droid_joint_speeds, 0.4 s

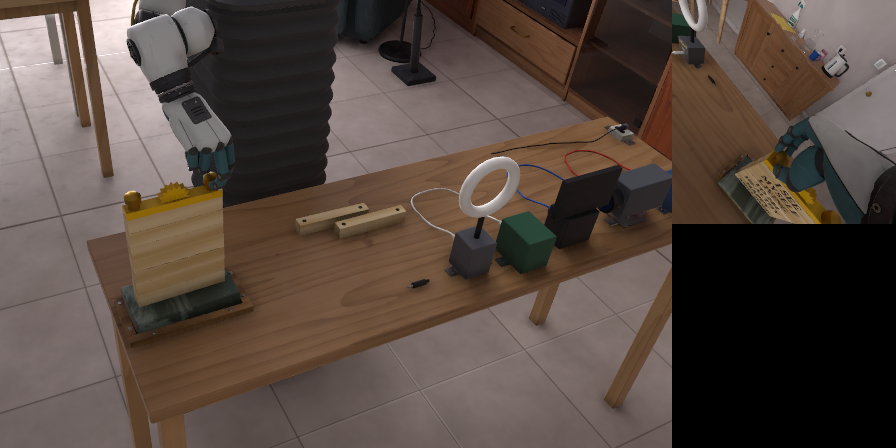R joints 33 21 90 34 -88 -17, 575 -324 267, 0 1 -100, 94 35 0, 16, tips 13 31 124, 24 61 125, 4 64 125, -10 42 56, -22 42 51. Torso joints 445. Base. Camera 1500 -619 968, -67 39 -63, 44 89 8

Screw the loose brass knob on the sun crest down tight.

[-0.08, -0.25, 0.11, -0.81, 0.03, 0.79, 0.99, 0.000, 0.000, 0.000, 0.000, 0.001, -0.002, 0.000, 0.000, 0.000, 0.000, 0.000, 0.000, 0.000, 0.000, 0.000, 0.000, 0.000, 0.000, 0.000]
